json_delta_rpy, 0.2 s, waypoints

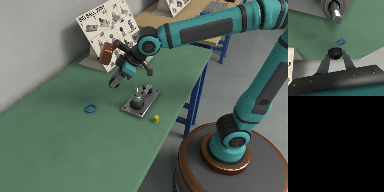R 526 323 949, 50 36 -79, -58 81 0, 39. Camera 12 867 1506, 42 -63 -65, -83 -56 1

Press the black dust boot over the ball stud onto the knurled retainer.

{"arm": {"position": {"x": -53.9, "y": -22.6, "z": 17.0}, "rotation": {"roll": 0.4, "pitch": 0.3, "yaw": 1.0}, "grip": 0.26}}
